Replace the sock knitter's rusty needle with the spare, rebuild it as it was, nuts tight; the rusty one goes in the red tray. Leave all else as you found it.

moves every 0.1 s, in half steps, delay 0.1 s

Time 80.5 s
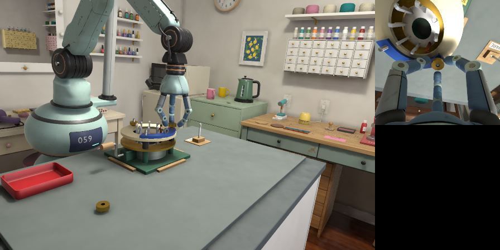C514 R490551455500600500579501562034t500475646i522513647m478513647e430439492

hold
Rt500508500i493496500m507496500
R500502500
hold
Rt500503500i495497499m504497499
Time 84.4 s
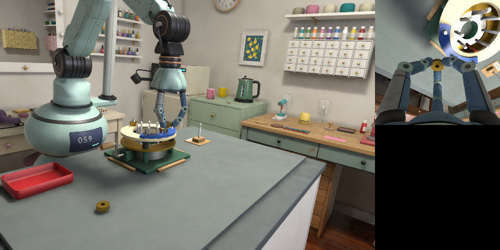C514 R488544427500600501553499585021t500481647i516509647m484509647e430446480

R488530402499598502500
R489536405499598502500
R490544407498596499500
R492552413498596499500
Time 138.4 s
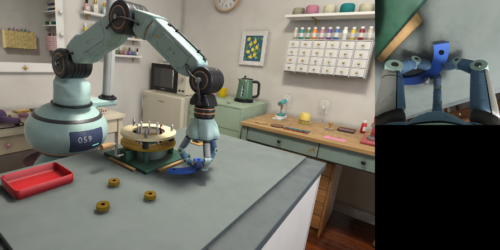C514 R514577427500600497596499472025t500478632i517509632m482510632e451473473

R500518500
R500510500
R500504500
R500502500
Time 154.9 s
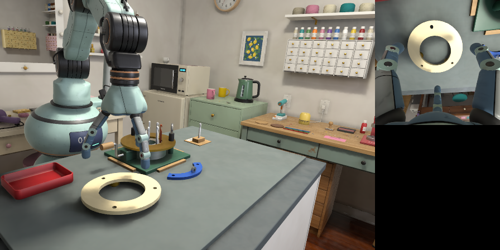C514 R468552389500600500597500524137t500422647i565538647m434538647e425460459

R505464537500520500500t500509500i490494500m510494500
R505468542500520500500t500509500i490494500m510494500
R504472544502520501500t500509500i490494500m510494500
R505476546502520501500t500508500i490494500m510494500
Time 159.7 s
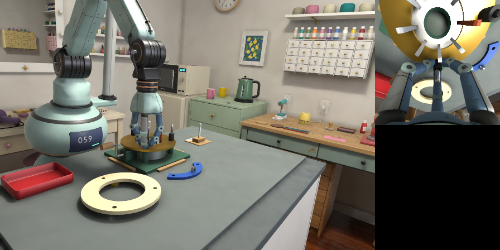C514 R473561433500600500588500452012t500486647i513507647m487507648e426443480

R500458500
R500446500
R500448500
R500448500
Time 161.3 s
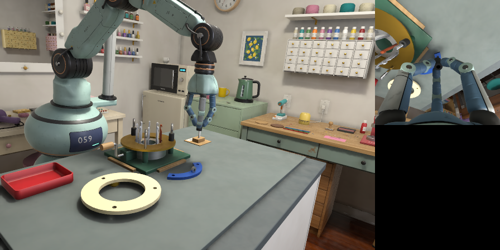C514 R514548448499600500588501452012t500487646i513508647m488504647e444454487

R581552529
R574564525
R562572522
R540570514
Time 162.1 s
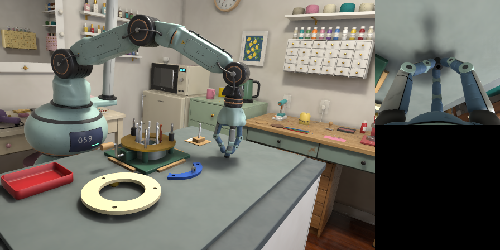C514 R538572456500600500588500452012t500487646i514508647m488505647e463481487

R500512500
hold
R500512500t500500501i498499499m501505499
Ri497499500m502508499
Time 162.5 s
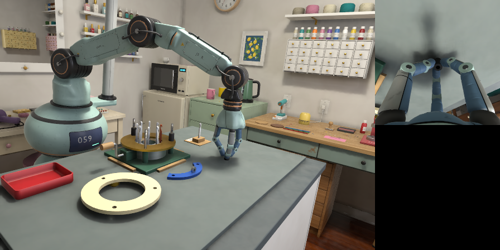C514 R538574456500600500588500452011t500487646i513507647m488504647e463482487

Ri495498499m502510498
Rt500502499i493497498m504507498
Rt500503497i493496497m502500499
Rt500504496m499495501
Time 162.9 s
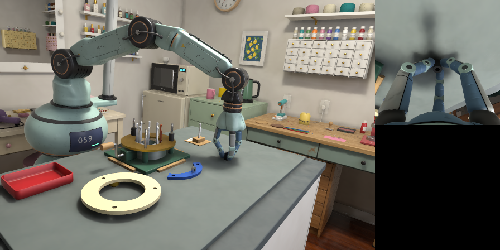C514 R538576457500600500588500452014t500485648i511508647m490513645e463482487

R500502500
hold
R500502500
Rt500503501i504499500m501493500
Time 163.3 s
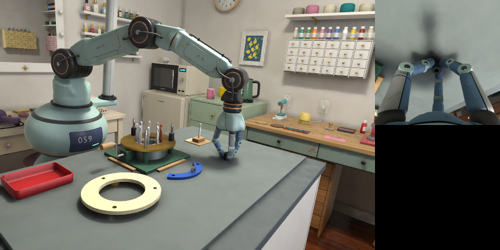C514 R538576456500600500588500452013t500485646i510508646m488511647e463482487

Rt500505502i506498501m501490500
Rt500507501i507497500m502488499
Rt500496501i509503500m497494500
Rt500488498i504505500m496498499
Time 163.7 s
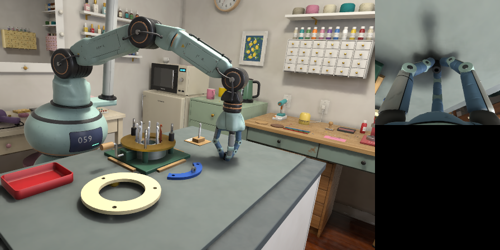C514 R538576456500600500588500452015t500485649i515505647m486507648e463482487

Rt500489496m494504498
Rt500489495i499503500m496509498
Rt500498498i499501500m499506499
Rt500504501m501502500
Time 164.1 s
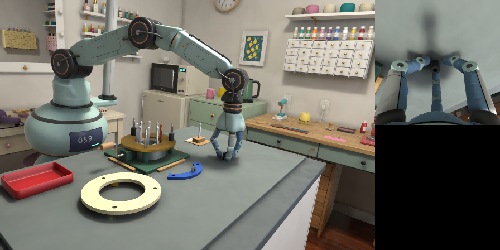C514 R538576456500600500588500452030t500473645i518510647m481509647e463482487

Rt500507502
hold
hold
hold
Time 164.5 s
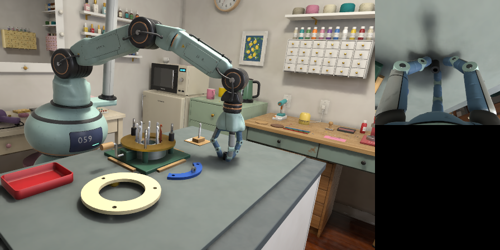C514 R538576456500600500588500452027t500478646i518511647m482511647e463482487

hold
R500486500t500496500i504502500m496502500
R500472500
R500466500
R497466501
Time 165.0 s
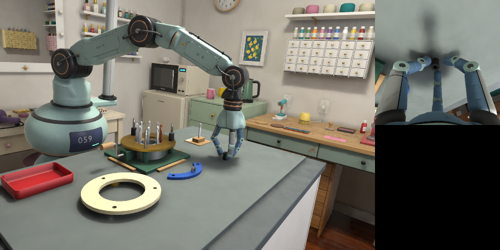C514 R538573456500600500588500452032t500476647i520512647m480512647e463481487

R490450502500502500500
R477434503500506500500
R454430503500506500500
R434432505500506500500
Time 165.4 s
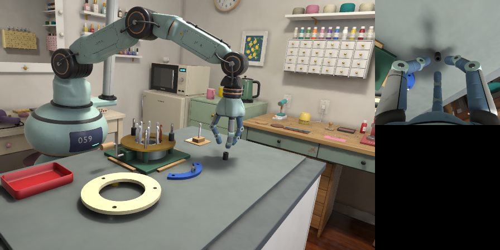C514 R536562457500600500587500450034t500475646i522513647m478513647e459473488

R418444506
R411454507501504503500
R408464508501506503500
R406470508499506502500
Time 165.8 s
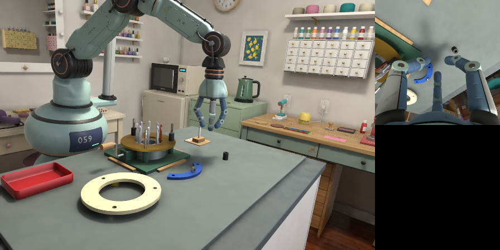C514 R519550458501600500585499447034t500475646i522513647m478513647e446453491

R402474508499506502500
R402480508502506501500
R402486508502506501500
R402488508501504503500
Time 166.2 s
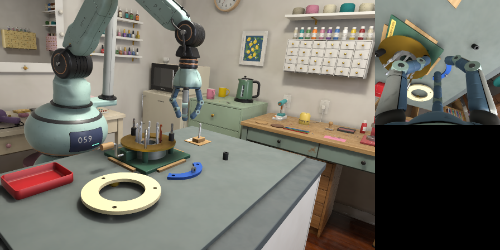C514 R498544460501600500582499443034t500475646i522513647m478513647e431439495

R402492508501504503500
R400496507499506502500
R402500508499506502500
R406504508
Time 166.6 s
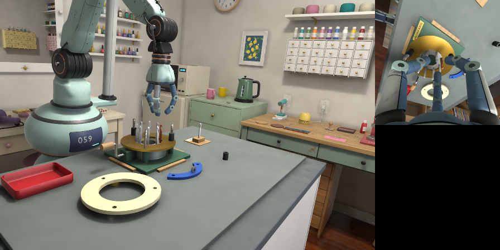C514 R476543461501600500580499440034t500475646i522513647m478513647e417430500

R422514506501504503500
R445520505501506503500
R471514502
R489506499
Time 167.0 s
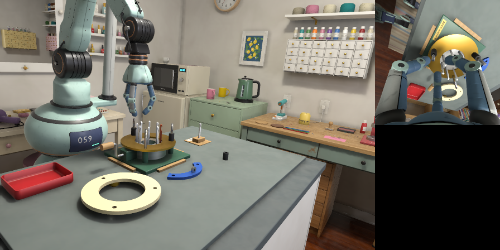C514 R459545463500600500578500438034t500475646i522513647m478513647e408426503

R498502499500500500500
hold
hold
R501514503
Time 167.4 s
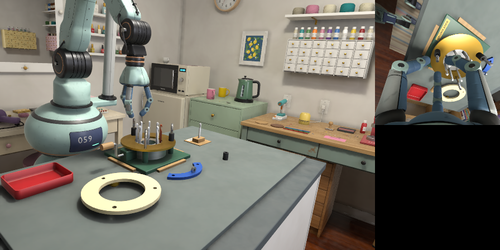C514 R458546463500600500578500437034t500475646i522513647m478513647e408426503

R501532503
R500542500
R500546500
R500548500
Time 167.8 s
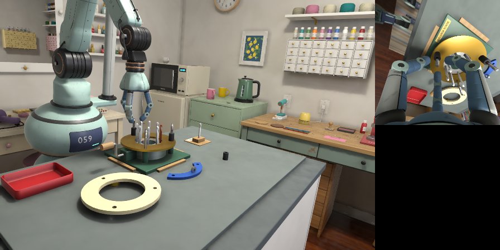C514 R458552463500600500578500437034t500475646i522513647m478513647e411427500

R500546500
R500530500
R500514500
R500506500
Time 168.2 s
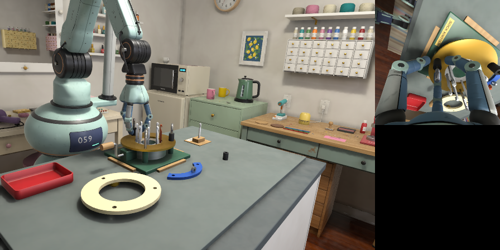C514 R458561463500600500578500437034t500475646i522513647m478513647e416430496

hold
hold
hold
Rt500512500i490494500m510494500
hold
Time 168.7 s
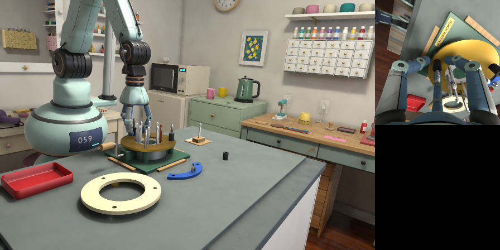C514 R458562463500600500578500437034t500475646i522513647m478513647e416431496

hold
hold
Rt500503499m504498499
Rt500505499i497498499m505496498
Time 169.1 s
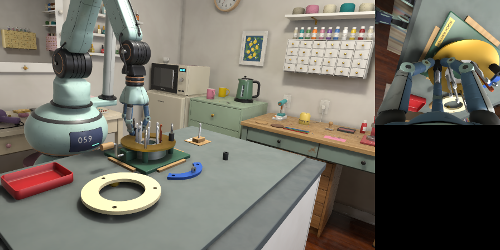C514 R458562463500600500578500437015t500485647i513508647m486508647e416431496

R500500500t500506499i495497498m507495498
Rt500507498i494496497m508494497
Rt500507497i493496497m508494496
Rt500508495i492496496m509493494
hold
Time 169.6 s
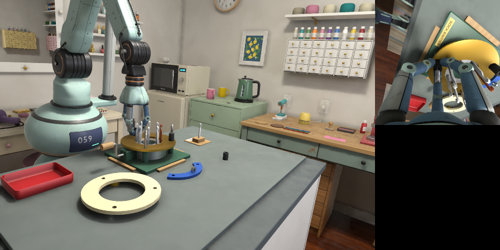C514 R458561463500600500578500437013t500486648i513507647m488507648e416431496

hold
R500478500
R500456500
R500448500
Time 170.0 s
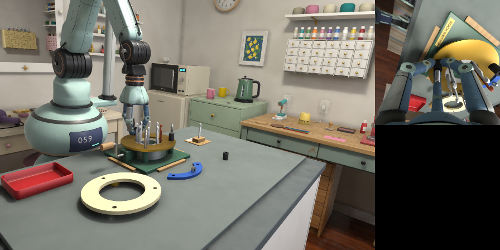C514 R458560463500600500578500437012t500486647i512507647m487507647e415430497

R500450500
R502450501
R505450503
R532460508
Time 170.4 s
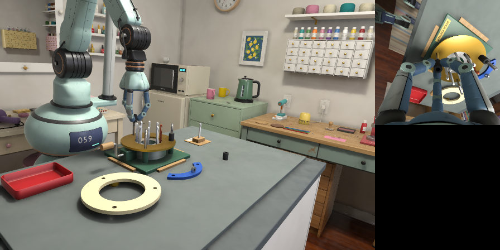C514 R458549463500600500578500437012t500486647i512507647m487507647e409426502

R567472513
R591486518
R605494522
R606502522
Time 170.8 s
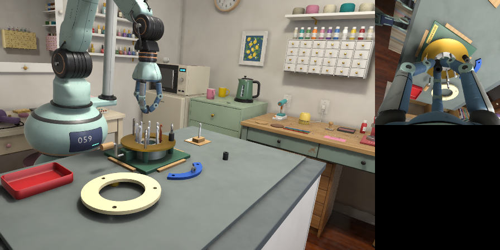C514 R470542466500600500578500437012t500486646i512508647m487507647e412427503

R606508522
R606516522
R602522523
R598532521
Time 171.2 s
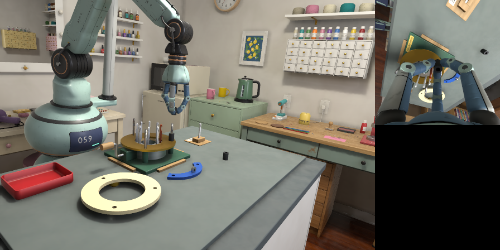C514 R493544471499600500578501437012t500486646i512508647m487507647e427435500

R595542519
R587558518
R574570516
R549572509
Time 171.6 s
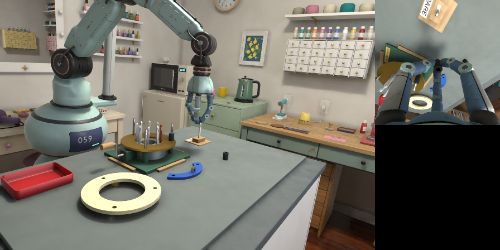C514 R514552475499600500578501437012t500486646i512508647m487507647e443447499

R524566505
R507548499
R501536498
R498532499
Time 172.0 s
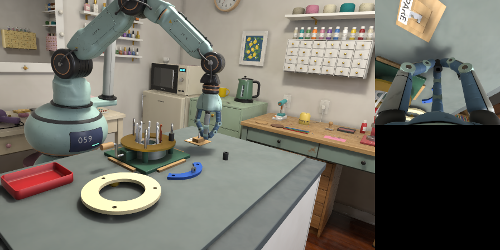C514 R521566477499600500578501437012t500486646i512508647m487507647e452456498

R500530500
R500530500
R500526500
R498520499
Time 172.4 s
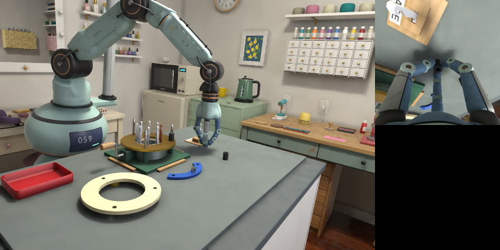C514 R521573477500600500578500437012t500486646i512508647m487507647e454459497

R500510500
R500504500
R500502500
hold
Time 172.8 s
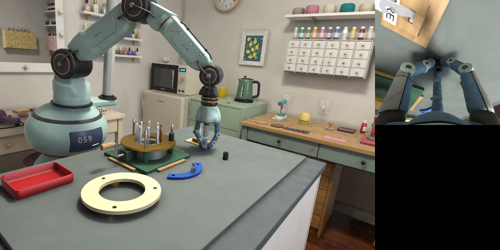C514 R521575476500600500578500437012t500486646i512508647m487507647e455460497

hold
Rt500488500i508505500m492505500
Rt500485498i510506499m490506499
Rt500486497i510506499m490506499
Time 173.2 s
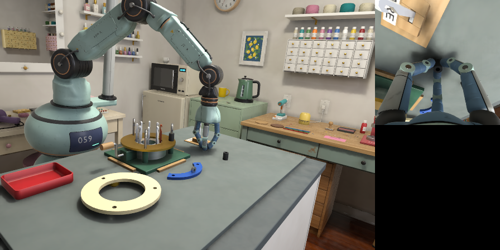C514 R521576476500600500578500437015t500484646i513508647m486507647e455460497

Rt500496500i504502500m496503500
Rt500504502i499499501m501500501
Rt500507502i497498501m503498501
Ri497498500m503498500
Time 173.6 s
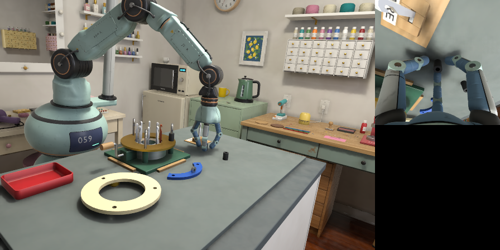C514 R521576476500600500578500437035t500473646i521513647m478512646e455461497

hold
hold
Rm501500500
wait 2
R500480500t500496500i504502500m496502500
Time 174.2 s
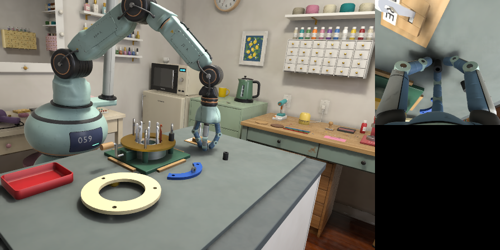C514 R521576476500600500578500437026t500479646i519511647m482511647e455461497

R500460500
R500450500
R498448499
R490442493500504500500
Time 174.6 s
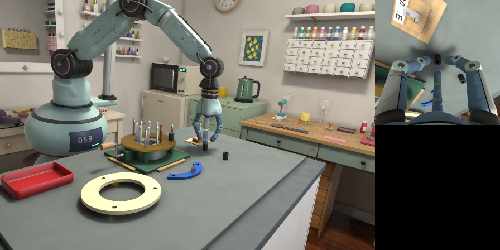C514 R521567476500600500578500437034t500475646i522513647m478512647e452457497

R479434484500508500500
R461434471500510500500
R441436460500510500500
R430444452500508500500
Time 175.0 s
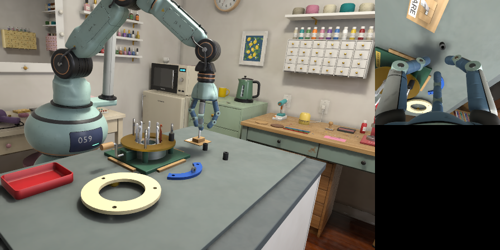C514 R514554472500600500574499433035t500475646i522513647m478513647e445449498

R427456449501508503500
R426468446501510503500
R429480450499510502500
R438496458500508500500
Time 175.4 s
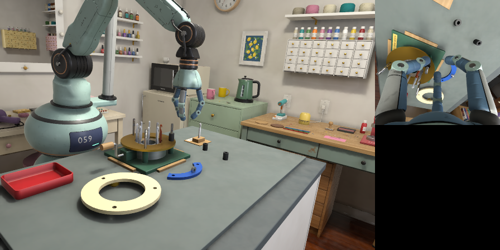C514 R499545461500600500569500428035t500475646i522513647m478513647e433440495

R455512468500508500500
R477512483
R494506495499502502500
hold
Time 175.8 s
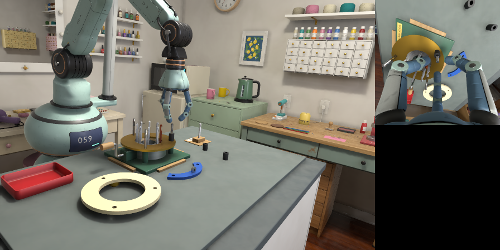C514 R490546455501600500566500425035t500475646i522513647m478513647e428437493

R500500500
hold
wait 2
R501516498
R499534497
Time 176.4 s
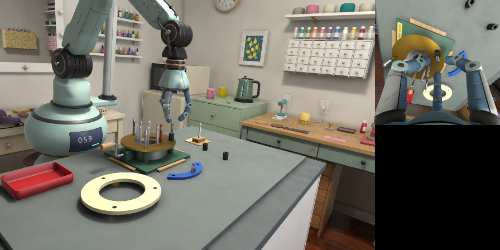C514 R490546455500600500566500425035t500475646i522513647m478513647e428437493

R499544497
R500546500
R500548500
R500544500
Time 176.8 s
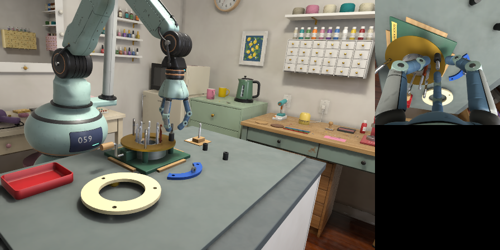C514 R490555455500600500566500425035t500475646i522513647m478513647e431440491

R500532500
R500516500
R500506500
hold
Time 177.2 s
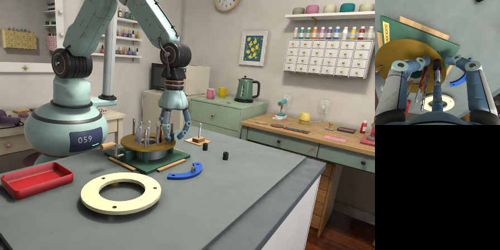C514 R490561455500600500566500425035t500475646i522513647m478513647e434443489

hold
Rt500508500i491495500m509495500
Rt500512500i489494500m510494500
Rm509495500
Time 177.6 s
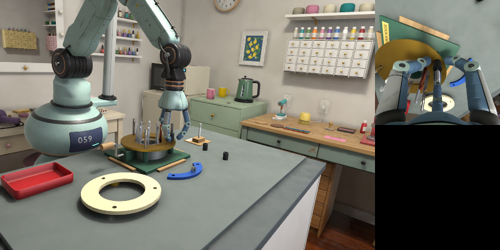C514 R490562455500600500566500425026t500479646i519511647m482510647e434443489

Rt500505500
Ri497498499
Rt500503500i496497499m504498499
Rt500505500i494496498m506497498
Rt500506499i493495497m507497497
Rt500506497i492495495m508496495
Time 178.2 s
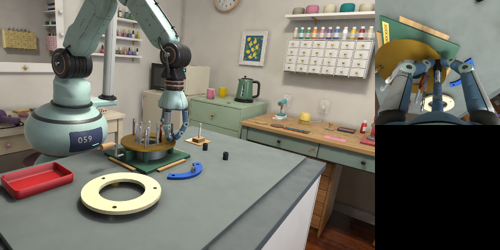C514 R490562455500600500566500425013t500486648i513508648m487507648e434443489

Rt500506495i491494494
hold
hold
R500478500
